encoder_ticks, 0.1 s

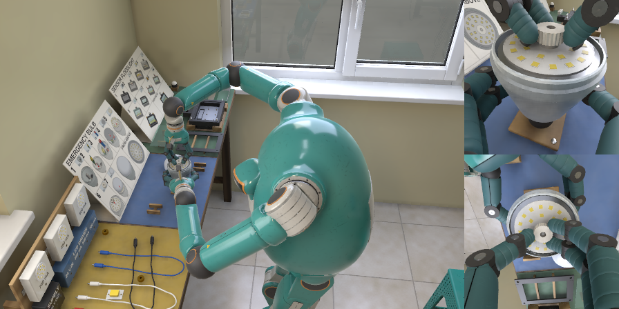R joints 74 65 -64 107 -94 88 -121, 445 -233 149, 1 -1 -100, 100 -4 1, 12, tips 0 -15 146, 12 15 147, -12 12 146. L joints 53 15 -66 82 -140 12 -83, 450 -230 84, 33 -91 -27, -94 -34 0, 70, tips 0 48 145, 12 -41 146, -12 -38 147. Torso joints 484. Base. Camera 25 1084 1244, 13 -77 -62, -99 -15 -2
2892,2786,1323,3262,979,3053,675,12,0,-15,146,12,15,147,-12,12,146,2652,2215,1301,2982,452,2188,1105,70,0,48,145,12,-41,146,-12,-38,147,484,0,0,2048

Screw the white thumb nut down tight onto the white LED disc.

2886,2780,1332,3261,972,3060,990,0,0,-5,142,12,6,144,-12,6,144,2651,2215,1302,2983,452,2189,1106,55,0,30,144,12,-24,144,-12,-27,145,484,0,0,2048
